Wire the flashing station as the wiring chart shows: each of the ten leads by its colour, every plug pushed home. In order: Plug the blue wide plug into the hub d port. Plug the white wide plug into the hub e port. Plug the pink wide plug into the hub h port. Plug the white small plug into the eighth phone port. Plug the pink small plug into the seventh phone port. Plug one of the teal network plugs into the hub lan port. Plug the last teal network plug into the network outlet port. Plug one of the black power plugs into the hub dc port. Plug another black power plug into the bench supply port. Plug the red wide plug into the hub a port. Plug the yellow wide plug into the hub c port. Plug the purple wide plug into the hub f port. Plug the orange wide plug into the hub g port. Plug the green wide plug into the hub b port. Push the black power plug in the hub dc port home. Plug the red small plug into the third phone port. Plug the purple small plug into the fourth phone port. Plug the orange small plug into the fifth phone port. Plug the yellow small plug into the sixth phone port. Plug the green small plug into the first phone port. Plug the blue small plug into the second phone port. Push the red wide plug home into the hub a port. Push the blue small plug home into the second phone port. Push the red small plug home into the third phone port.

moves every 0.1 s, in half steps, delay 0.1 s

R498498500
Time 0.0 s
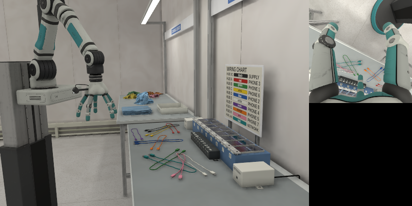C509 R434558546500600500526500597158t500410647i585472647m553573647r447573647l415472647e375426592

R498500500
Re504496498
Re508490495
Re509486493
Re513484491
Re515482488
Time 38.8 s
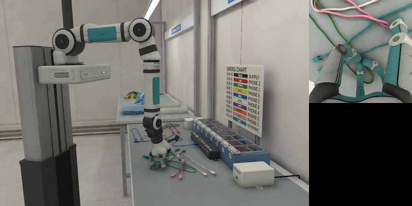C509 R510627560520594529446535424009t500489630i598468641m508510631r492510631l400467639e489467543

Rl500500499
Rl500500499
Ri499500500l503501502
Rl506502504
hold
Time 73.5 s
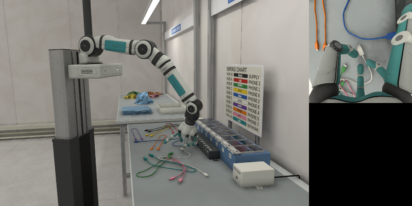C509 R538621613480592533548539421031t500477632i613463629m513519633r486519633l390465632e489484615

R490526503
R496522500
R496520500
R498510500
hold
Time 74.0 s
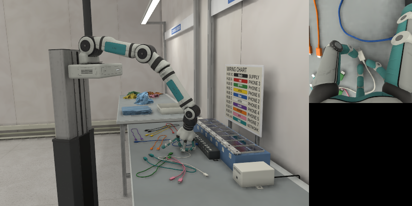C509 R537626614480592533547538421029t500477632i613463629m513518632r486518632l390465632e488489615

hold
R496504500502500502500t500503500m498498500r502498500
Rt500506500m496495500r504496500
R496504500t500509500m495493501r506493501
Rt500505500m497497500r505497500
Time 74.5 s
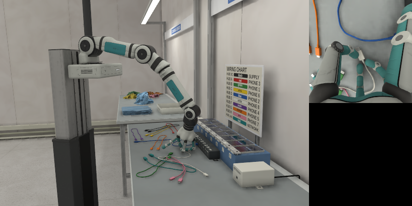C509 R537626613480592533547538421023t500481632i613463629m512515632r487515632l390465632e488490615

Rt500502499i499500501m498499499r503499499l498499498
Rt500503498i495501504m497497498r503498498l501500501
Ri493502506l504501503
R494502503i494502506l505501504
Ri494502505l505501504
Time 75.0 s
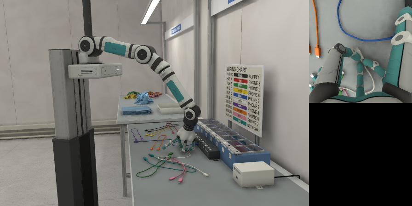C509 R537627613480592533547539421012t500487631i608465633m509511632r490511632l393465635e488491615

Ri494502505l505502504
Ri496502503
Rl502501501
Rl501500500
Rl501500501
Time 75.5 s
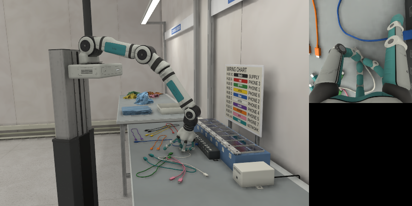C509 R537627614480592533547539421012t500488631i600468640m509510632r490511631l399467639e488491615

Ri503499498l504501502
hold
Rl499500499
hold
Rl493498495
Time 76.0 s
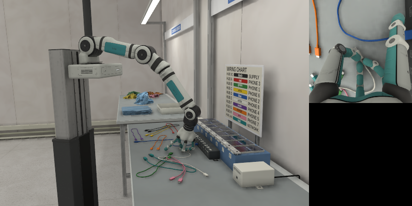C509 R537627614480592533547539421012t500488631i602467639m509510632r490511631l404469643e488491615

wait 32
R494502503
hold
hold
hold
hold
hold
hold
hold
hold
hold
hold
hold
hold
hold
hold
R494498503
R494492503
R496482500
R498472498
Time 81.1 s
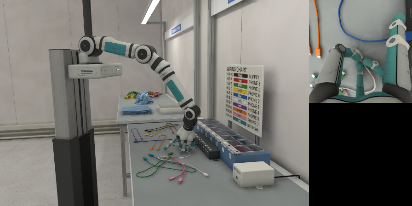C509 R537625614480592533547539421011t500488631i602467639m509510632r490511632l403469642e488489615

R498466498
R498462500
R498468500
hold
hold
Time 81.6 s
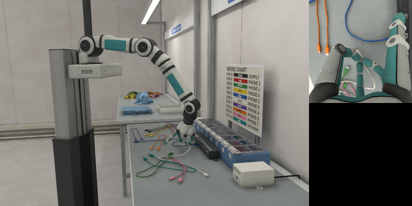C509 R537618614480592534547539421011t500488631i602467639m509510632r490511632l403469642e489481615

Rm498500499
hold
hold
hold
R492494497504510502500
